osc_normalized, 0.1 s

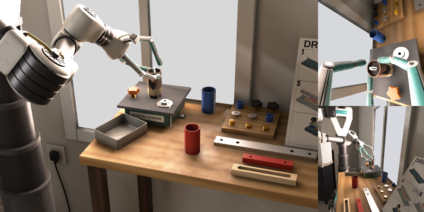R 346 271 149, 42 62 -66, -37 -55 -75, 37, tips 0 -21 197, 25 12 199, -25 11 199. Camera 969 -990 777, -39 79 -47, 91 42 -3

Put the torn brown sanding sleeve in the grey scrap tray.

[0.000, 0.000, 0.074, 0.000, 0.000, 0.000, 0.74, 0.000, 0.000, 0.000, 0.000, 0.000, 0.000, 0.000, 0.000, 0.000]
